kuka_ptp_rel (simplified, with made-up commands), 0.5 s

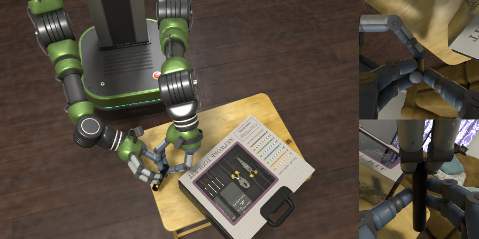R joints -10 33 51 67 -59 -24, 796 59 705, 81 59 1, 46 -65 61, 12, tips 0 -14 144, 12 16 146, -12 13 146. L joints -9 39 74 -14 -71 -112, 788 84 743, 31 -44 -85, 69 71 -12, 8, tips 0 12 145, 12 -11 146, -12 -14 146. Torso joints 370. Camera 1073 53 1573, -45 10 -89, 19 98 1

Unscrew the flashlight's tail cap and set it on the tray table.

R: PTP_REL {A1 0.00, A2 -0.04, A3 0.10, A4 -0.03, A5 -0.01, A6 0.05}
R: GRIP(0.0)
L: PTP_REL {A1 0.95, A2 12.37, A3 -19.59, A4 6.02, A5 -27.14, A6 45.37}
L: GRIP(0.0)
